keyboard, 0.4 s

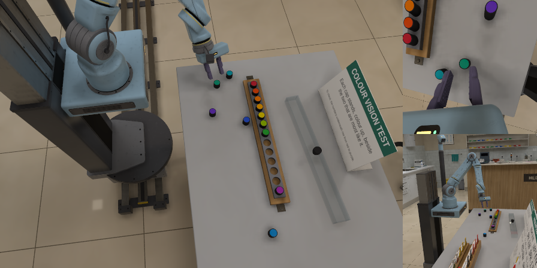R 22 786 589, 27 82 -50, -88 0 -47, 33. Base. Camera 837, -1 91 42, 100 2 0

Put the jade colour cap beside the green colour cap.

> f2
